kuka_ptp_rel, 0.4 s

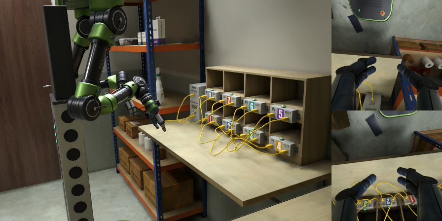R joints -34 -35 137 -45 -104 -57, 302 -200 985, 40 2 -91, 1 100 3, 46, tips 0 -32 146, 12 31 147, -12 31 147. L joints -28 -34 137 -43 -107 -67, 278 214 977, 25 0 -97, -1 100 0, 46, tips 0 32 145, 12 -31 147, -12 -31 147. Torso joints 746. Base. Camera -235 -1490 1402, 39 89 -23, 91 -41 -5

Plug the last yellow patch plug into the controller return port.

R: PTP_REL {A1 4.09, A2 0.69, A3 0.14, A4 1.43, A5 -0.99, A6 -7.15}
R: GRIP(45.8)
L: PTP_REL {A1 -0.30, A2 -0.04, A3 0.05, A4 -0.04, A5 -0.19, A6 0.21}
L: GRIP(46.1)
